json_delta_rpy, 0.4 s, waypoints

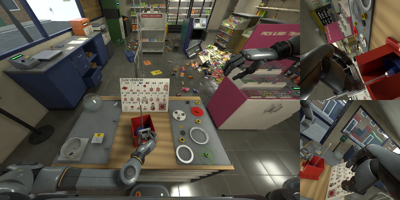R 517 -360 504, 9 39 -92, 18 90 40, 33, tips 17 22 124, 26 71 125, 6 71 125, -13 40 67. L 387 24 179, 91 23 -35, -25 97 -2, 36, tips 17 -20 124, 26 -72 125, 6 -73 124, -14 -43 57. Base. Head 0 46. Camera 131 0 742, 70 0 -72, 0 -100 0

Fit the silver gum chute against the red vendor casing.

{"right": {"position": {"x": 0.1, "y": -0.1, "z": -0.2}, "thumb": {"thumb_x": -0.2, "thumb_y": -0.5, "thumb_z": -0.3}, "index": {"index_x": 0.2, "index_y": 0.5, "index_z": -0.2}, "middle": {"middle_x": 0.0, "middle_y": -0.2, "middle_z": -0.1}, "ring": {"ring_x": -0.1, "ring_y": 0.1, "ring_z": 0.5}}, "left": {"position": {"x": -0.3, "y": 1.7, "z": -7.5}, "rotation": {"roll": 1.5, "pitch": 0.0, "yaw": 0.0}, "grip": 0.22, "thumb": {"thumb_x": 2.8, "thumb_y": -24.0, "thumb_z": -5.4}, "index": {"index_x": -1.0, "index_y": 13.5, "index_z": -3.1}, "middle": {"middle_x": 0.0, "middle_y": 9.3, "middle_z": -3.0}, "ring": {"ring_x": 0.1, "ring_y": 0.1, "ring_z": 0.1}}}
